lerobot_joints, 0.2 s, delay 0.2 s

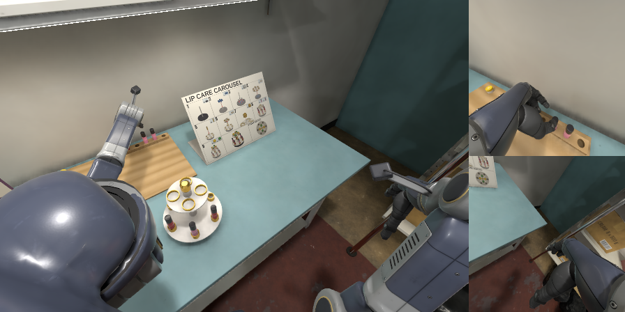R joints -32 44 20 113 -24 -115 -5, 479 -115 256, 0 0 -100, 100 0 0, 96, tips 15 -12 123, 21 106 124, 4 106 125, -13 107 122, -28 104 102. L joints 77 60 -54 51 10 -57 98, 445 792 138, 53 24 -81, 41 -91 0, 16, tips 15 -25 124, 15 -68 125, 7 -44 74, -10 -40 66, -22 -40 59. Torso joints 621. Base. Head 34 45. Camera 100 48 664, 58 39 -71, 56 -83 0
{"right_j1.pos": -31.9, "right_j2.pos": 43.6, "right_j3.pos": 19.7, "right_j4.pos": 113.2, "right_j5.pos": -23.5, "right_j6.pos": -115.1, "right_j7.pos": -4.9, "right_grip.pos": 100, "right_thumb_x.pos": 15.0, "right_thumb_y.pos": -12.0, "right_thumb_z.pos": 123.1, "right_index_x.pos": 21.1, "right_index_y.pos": 105.6, "right_index_z.pos": 124.2, "right_middle_x.pos": 4.0, "right_middle_y.pos": 106.3, "right_middle_z.pos": 125.3, "right_ring_x.pos": -12.5, "right_ring_y.pos": 106.7, "right_ring_z.pos": 121.6, "right_little_x.pos": -28.1, "right_little_y.pos": 104.4, "right_little_z.pos": 102.2, "left_j1.pos": 76.7, "left_j2.pos": 59.8, "left_j3.pos": -54.0, "left_j4.pos": 51.0, "left_j5.pos": 9.7, "left_j6.pos": -57.0, "left_j7.pos": 98.3, "left_grip.pos": 17, "left_thumb_x.pos": 15.0, "left_thumb_y.pos": -25.2, "left_thumb_z.pos": 124.1, "left_index_x.pos": 14.9, "left_index_y.pos": -68.5, "left_index_z.pos": 125.2, "left_middle_x.pos": 6.6, "left_middle_y.pos": -43.9, "left_middle_z.pos": 73.5, "left_ring_x.pos": -9.7, "left_ring_y.pos": -40.0, "left_ring_z.pos": 66.1, "left_little_x.pos": -21.6, "left_little_y.pos": -39.5, "left_little_z.pos": 59.1, "t1.pos": 621.2, "forward.pos": 0.0, "left.pos": 0.0, "turn_left.pos": 0.0, "pan.pos": 33.9, "tilt.pos": 45.4}

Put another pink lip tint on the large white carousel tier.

{"right_j1.pos": -31.9, "right_j2.pos": 43.6, "right_j3.pos": 19.7, "right_j4.pos": 113.2, "right_j5.pos": -23.5, "right_j6.pos": -115.1, "right_j7.pos": -4.8, "right_grip.pos": 100, "right_thumb_x.pos": 14.9, "right_thumb_y.pos": -12.0, "right_thumb_z.pos": 123.1, "right_index_x.pos": 21.1, "right_index_y.pos": 105.6, "right_index_z.pos": 124.3, "right_middle_x.pos": 3.9, "right_middle_y.pos": 106.3, "right_middle_z.pos": 125.3, "right_ring_x.pos": -12.6, "right_ring_y.pos": 106.7, "right_ring_z.pos": 121.6, "right_little_x.pos": -28.2, "right_little_y.pos": 104.3, "right_little_z.pos": 102.2, "left_j1.pos": 71.9, "left_j2.pos": 59.8, "left_j3.pos": -53.2, "left_j4.pos": 41.0, "left_j5.pos": 8.0, "left_j6.pos": -50.3, "left_j7.pos": 100.9, "left_grip.pos": 17, "left_thumb_x.pos": 14.8, "left_thumb_y.pos": -25.1, "left_thumb_z.pos": 124.1, "left_index_x.pos": 14.7, "left_index_y.pos": -68.3, "left_index_z.pos": 125.2, "left_middle_x.pos": 6.6, "left_middle_y.pos": -44.1, "left_middle_z.pos": 73.7, "left_ring_x.pos": -9.7, "left_ring_y.pos": -40.0, "left_ring_z.pos": 65.9, "left_little_x.pos": -21.4, "left_little_y.pos": -39.4, "left_little_z.pos": 58.8, "t1.pos": 621.2, "forward.pos": 0.0, "left.pos": 0.0, "turn_left.pos": 0.0, "pan.pos": 33.9, "tilt.pos": 45.4}
